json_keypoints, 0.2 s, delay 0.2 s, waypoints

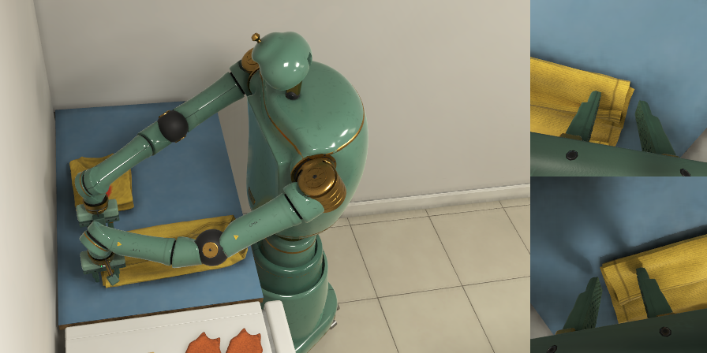R 596 -19 31, -3 14 -99, -100 4 4, 43. L 606 117 32, -5 -13 -99, 100 -6 -4, 43. Base. Camera 666 1210 1620, -28 -62 -73, -94 31 10
{"right": {"points": [599.6, -36.5, 150.2, 627.1, -20.7, 30.3, 564.5, -18.0, 32.7]}, "left": {"points": [611.5, 132.6, 150.7, 637.4, 115.4, 30.6, 574.6, 118.8, 33.0]}, "base": [0.0, 0.0, 0.000]}

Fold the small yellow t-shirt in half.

{"right": {"points": [599.5, -36.6, 143.6, 627.3, -20.5, 23.7, 563.8, -17.7, 26.2]}, "left": {"points": [612.2, 132.9, 144.1, 638.2, 115.6, 24.0, 575.4, 119.0, 26.4]}, "base": [0.1, -0.1, 0.001]}
